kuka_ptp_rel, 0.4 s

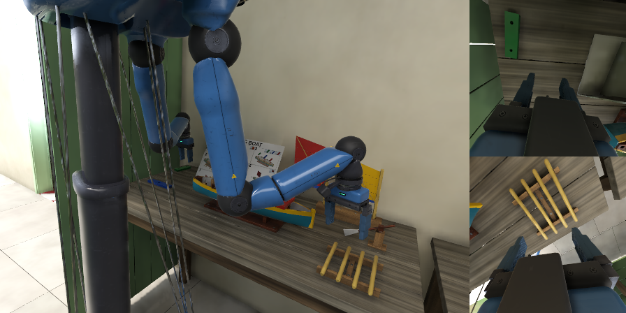R joints 27 6 115 0 -113 -27, 433 -399 162, 13 -7 -99, 0 -100 7, 94. L joints 48 16 91 5 -100 -30, 413 556 105, 15 3 -99, 28 -96 1, 52. Torso joints 764. Base. Camera -250 -749 529, 59 77 -26, 80 -59 7

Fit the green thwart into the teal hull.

L: PTP_REL {A1 5.23, A2 11.56, A3 -24.69, A4 1.24, A5 13.51, A6 -6.73}
